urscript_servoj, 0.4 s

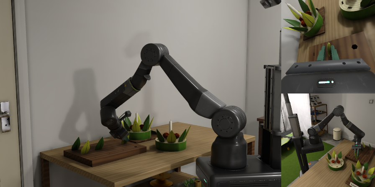R joints 34 58 68 122 -65 149, 470 -442 62, -37 -67 -64, -57 71 -42, 18. Torso joints 450. Base. Camera 536 1431 533, -8 -99 -13, -100 8 -1
servoj([0.5962, 1.0089, 1.1795, 2.1339, -1.1261, 2.6002])
rq_move(213)
set_torso([0.450])
set_base([0.000, 0.000, 0.0000])

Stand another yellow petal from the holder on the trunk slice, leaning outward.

servoj([0.6036, 1.0143, 1.1795, 2.1291, -1.1171, 2.6021])
rq_move(234)
set_base([0.000, 0.000, 0.0001])
